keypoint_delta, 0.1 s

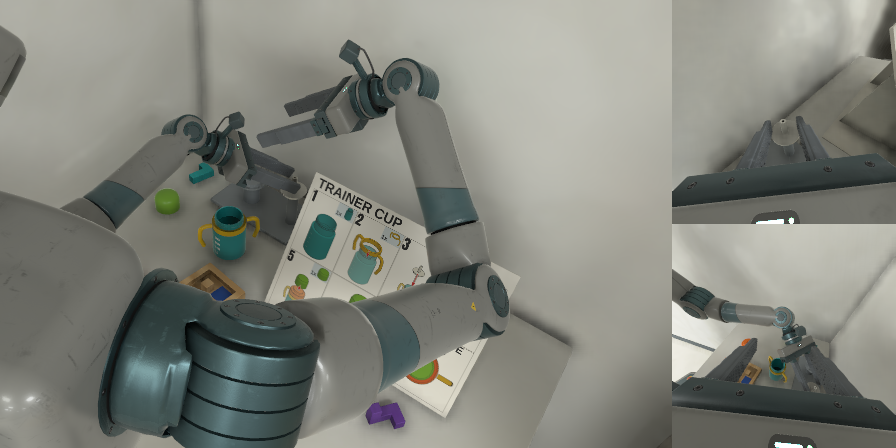R -27 610 870, -76 57 30, 37 0 93, 98. L 0 843 998, 81 53 24, 28 0 -96, 45. Base. Camera 986, 8 69 72, 99 -12 0

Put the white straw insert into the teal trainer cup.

R500500500 L513512503500500501500500501
